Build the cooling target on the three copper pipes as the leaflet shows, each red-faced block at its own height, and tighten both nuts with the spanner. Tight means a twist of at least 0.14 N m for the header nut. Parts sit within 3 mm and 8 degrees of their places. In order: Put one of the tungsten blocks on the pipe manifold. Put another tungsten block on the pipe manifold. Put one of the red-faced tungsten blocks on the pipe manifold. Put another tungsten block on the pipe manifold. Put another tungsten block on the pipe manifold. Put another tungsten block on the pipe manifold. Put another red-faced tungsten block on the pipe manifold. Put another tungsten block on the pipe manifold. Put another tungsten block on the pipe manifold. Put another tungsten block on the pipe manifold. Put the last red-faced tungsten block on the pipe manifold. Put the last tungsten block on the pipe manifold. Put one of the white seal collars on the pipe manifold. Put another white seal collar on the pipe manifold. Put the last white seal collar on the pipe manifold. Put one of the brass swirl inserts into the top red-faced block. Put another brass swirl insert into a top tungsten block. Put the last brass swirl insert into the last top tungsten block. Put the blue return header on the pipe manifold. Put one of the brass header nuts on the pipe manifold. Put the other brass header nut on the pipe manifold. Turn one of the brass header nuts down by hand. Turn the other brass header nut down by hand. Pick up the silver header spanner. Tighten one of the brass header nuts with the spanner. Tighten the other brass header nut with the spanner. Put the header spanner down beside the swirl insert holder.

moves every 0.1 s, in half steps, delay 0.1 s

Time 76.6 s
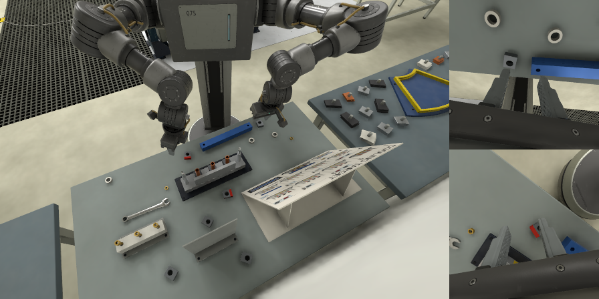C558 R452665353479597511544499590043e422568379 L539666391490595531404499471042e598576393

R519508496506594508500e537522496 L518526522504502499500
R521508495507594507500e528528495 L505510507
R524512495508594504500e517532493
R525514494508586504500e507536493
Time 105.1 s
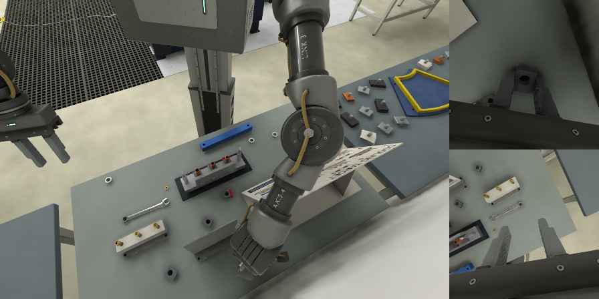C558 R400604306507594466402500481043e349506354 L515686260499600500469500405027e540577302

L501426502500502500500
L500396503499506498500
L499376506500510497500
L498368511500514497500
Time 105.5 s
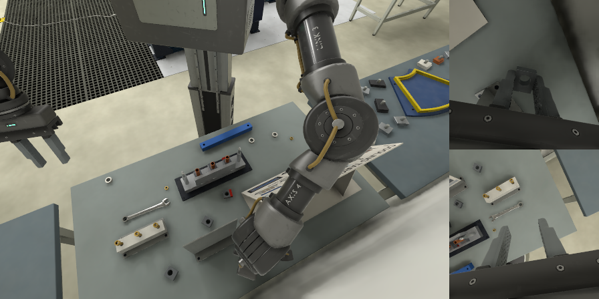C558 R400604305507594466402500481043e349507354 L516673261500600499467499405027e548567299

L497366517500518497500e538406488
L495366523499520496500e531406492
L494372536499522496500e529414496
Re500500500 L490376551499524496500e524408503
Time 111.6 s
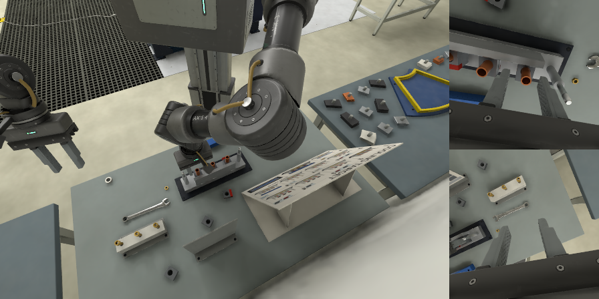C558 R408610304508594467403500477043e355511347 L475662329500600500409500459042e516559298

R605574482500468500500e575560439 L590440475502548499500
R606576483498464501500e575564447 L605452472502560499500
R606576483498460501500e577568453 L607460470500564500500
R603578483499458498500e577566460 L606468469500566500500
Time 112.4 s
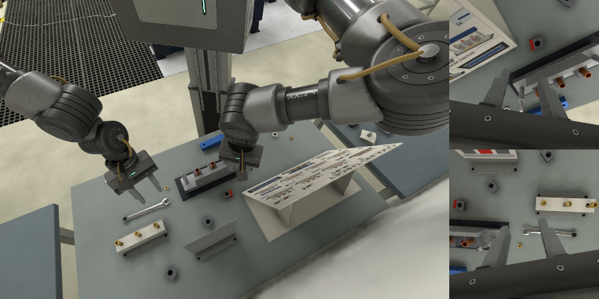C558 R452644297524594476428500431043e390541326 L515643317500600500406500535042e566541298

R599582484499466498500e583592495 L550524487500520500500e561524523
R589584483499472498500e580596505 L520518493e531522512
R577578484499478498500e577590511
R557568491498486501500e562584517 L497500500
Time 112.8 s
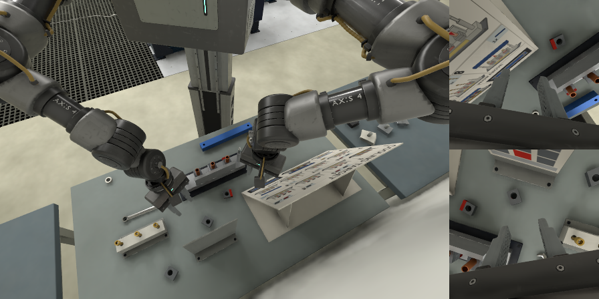C558 R470659294528594481444500417043e403556325 L525646315500600500411500546042e574544302

R535550494498492501500e543562516
R516528498
hold
hold
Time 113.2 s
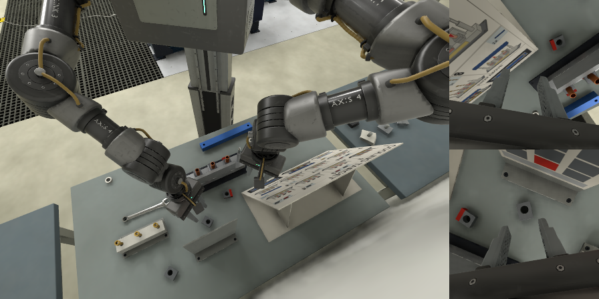C558 R479670293529594483450500413043e413568328 L524646314500600500411500546042e574544302

hold
hold
R505520494e509522509
R512540489499498498500e522544517
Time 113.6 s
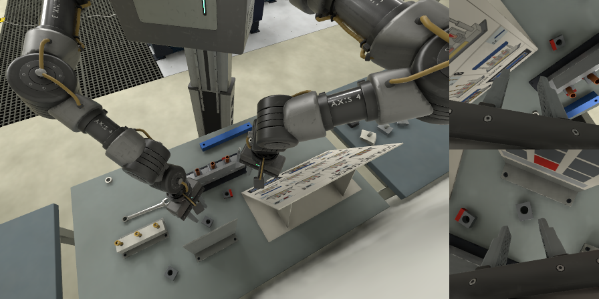C558 R478670292529594483450500413043e414570329 L524646314500600500411500546042e574544302

R516556488e538554522
R517558486e547554528
R516552488e548552530
R513538493500500500500e539538524
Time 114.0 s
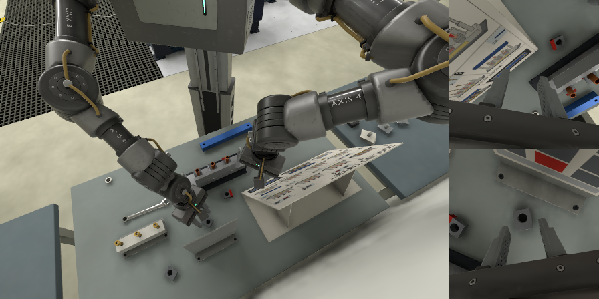C558 R481680290530594483451500413043e420578333 L524646314500600500411500546042e574544302

R506522498
R502508499
hold
hold
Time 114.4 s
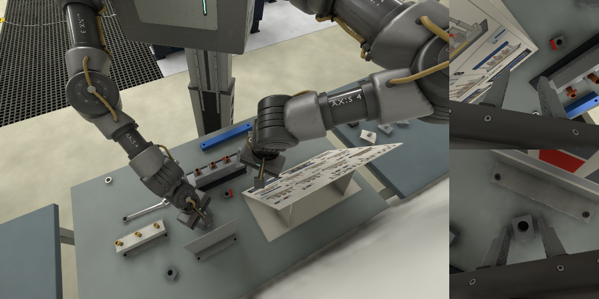C558 R483685289530594483451500413043e426583336 L524646314500600500411500546042e574544302

hold
R500498500500500500460
R500498500500500500460
R500500500500500500460
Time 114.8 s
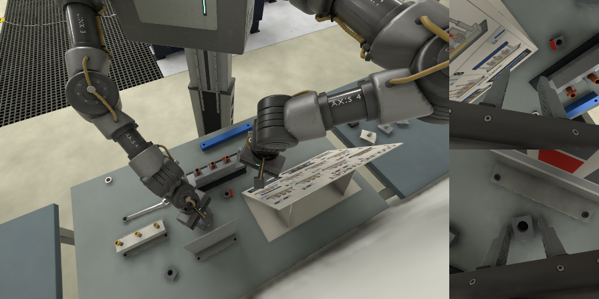C558 R483685289530594483451500413039e425583336 L524646314500600500411500546042e574544302

R498500501500500500462
hold
hold
R501488502 L500490500
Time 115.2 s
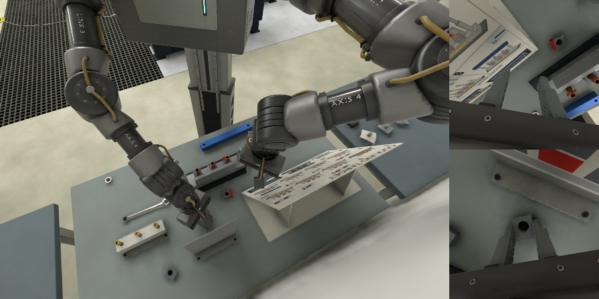C558 R483685289530594483451500413028e425583336 L524646314500600500411500546042e574544302

R502464506500502500500 L500472500
R503440525501510502500 L500450500
R505424555503522505500 L498434501
R508420583506532508500 L500430503
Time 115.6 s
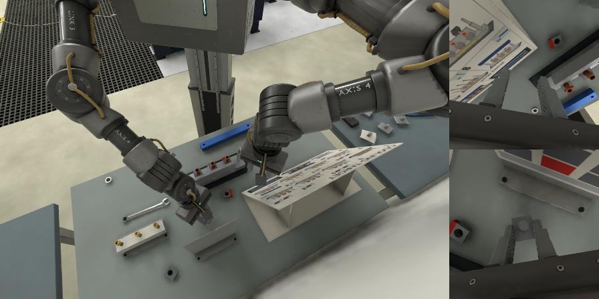C558 R483675294527595482445500417028e417577332 L524637314500600500411500546042e575537302

R510424601509542509500 L500440503
R511432608511548509500 L501460502
R513440614513552511500
R513450611511546509500e547490501 L500496500
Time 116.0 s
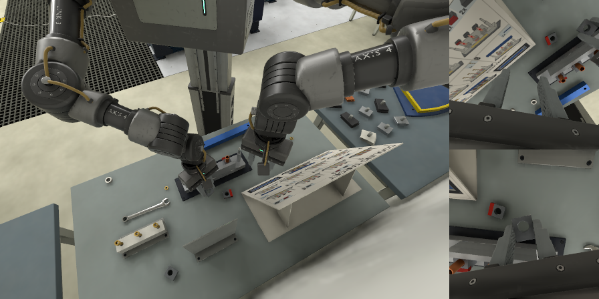C558 R485662312517597481424501435028e415574330 L524629315500600500411500546042e576531303

R516460612510540507500e559474497
R512484592507528507500e558466495
R506514564505518504500e544482500
R503526535504508502500e521504505
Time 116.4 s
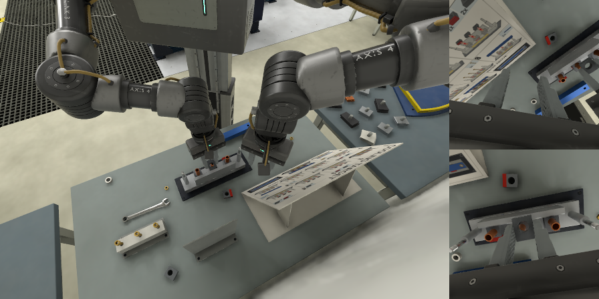C558 R488657333508598483410500456028e426570330 L524629315500600500411500546042e576531303

R500516514 L499500498
hold
hold
hold
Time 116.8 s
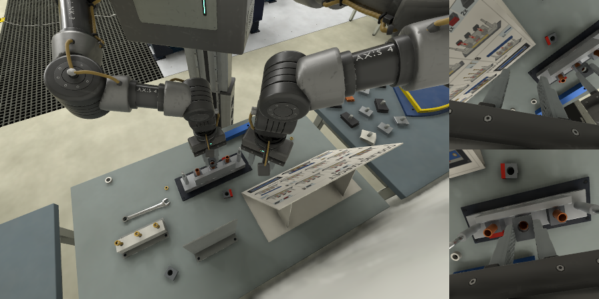C558 R487659335508598484410500457028e427571331 L524629314500600500411500546042e576531303

hold
hold
R500502500
R500506500
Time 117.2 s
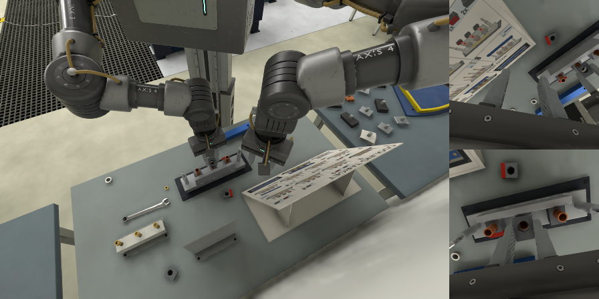C558 R488659335508598484410500457028e427571331 L524629314500600500411500546042e576531303

R501510502
R501508504
R499504508
R496504508496500498500
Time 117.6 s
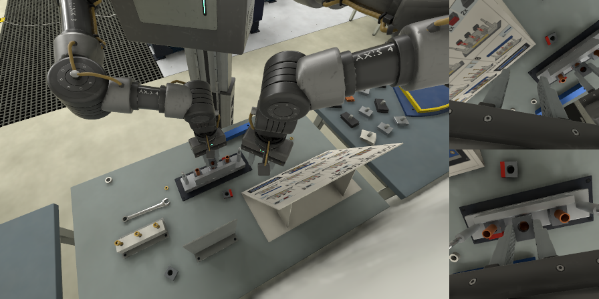C558 R488661335508598484410500457028e427572331 L524629314500600500411500546042e576531303

R496506505489500495500
R498508504485500493500
R500506503484500492500
R500508500485500493500
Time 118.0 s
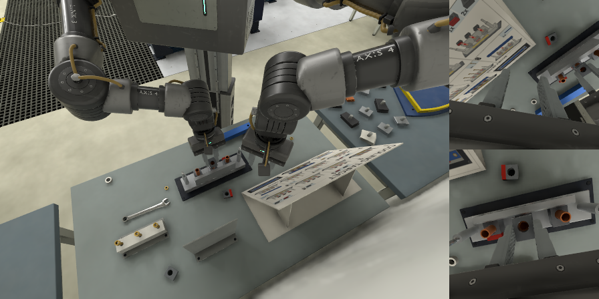C558 R488662336512596475410500457028e426575332 L524629314500600500411500546042e576531303

R500508500488500494500
R500508500492500496500
R500508500
R500508500e496514505
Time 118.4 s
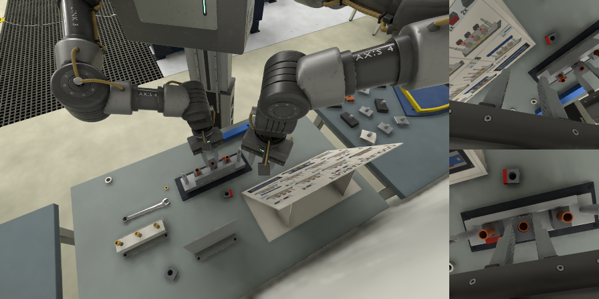C558 R488664336515594469410500457028e425576332 L524629314500600500411500546042e576531303

R498510501e496518508
R498512501e494520509
R500512500e494518509
R500510500e494518509
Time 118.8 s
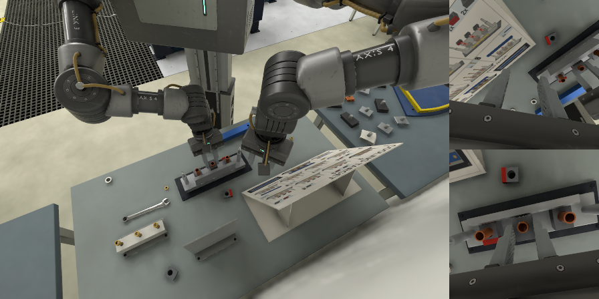C558 R488666336515594469410500457028e424579334 L524629314500600500411500546042e576531303

R500508500
hold
R498502501
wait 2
R500498500
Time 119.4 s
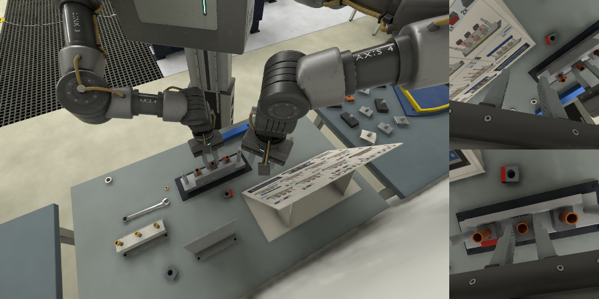C558 R488668336515594469410500457028e423582335 L524629314500600500411500546042e576531303

hold
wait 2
R500500500500500500515
hold
hold
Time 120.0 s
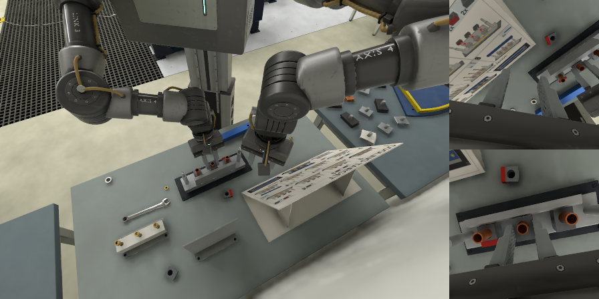C558 R488668336515594469410500457037e423582335 L524629314500600500411500546042e576531303

hold
R498492501
R498468501
R488446504501502502500e504460482 L496506501500502500500
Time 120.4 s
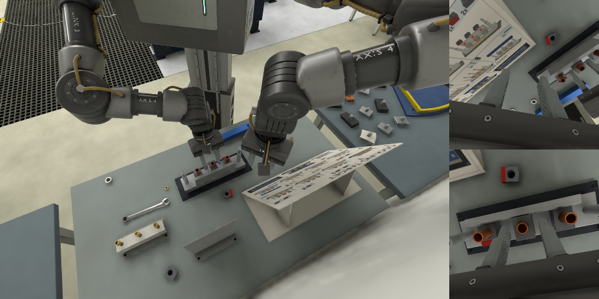C558 R487665336515594469410500457043e423580334 L524629314500600500411500546042e576531303

R454438515505508504500e498428470 L483524500500508500500
R417448528511516505500e479412463 L468548500500520500500
R382468538517524507500e456414465 L454572501500540500500
R361484543526530509500e428440478 L443588499499558498500
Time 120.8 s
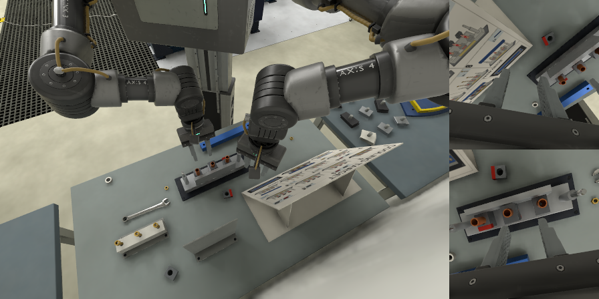C558 R477655340511595473407501464043e421569329 L520635314500600500416500555042e572534301

R354494547529534509500e406458486 L438592500500570500500
R357502548530536508500e387476497 L441592500500574500500
R363512549528534505500 L444594501498572501500
R378522546524528503500 L450592502498562501500
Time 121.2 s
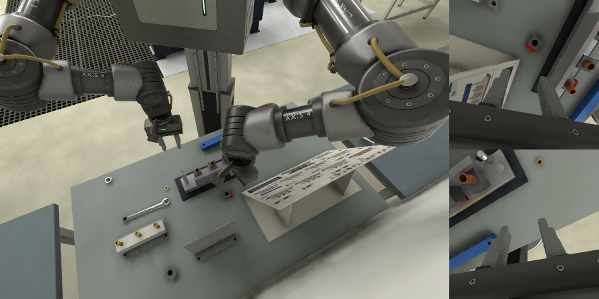C558 R445655350501600492401501489043e396560327 L507657314501600500457500590042e554553296

R407534535517518503500 L461578501498542501500
R442538522511510502500 L476558500498524501500
R473524510 L490530500498510501500
L499510498
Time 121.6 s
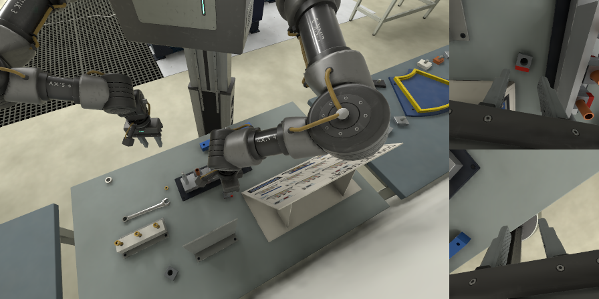C558 R431661355500600500400500498043e382564331 L501669314501600500477500597042e547562297

hold
hold
L500520500
L500542500
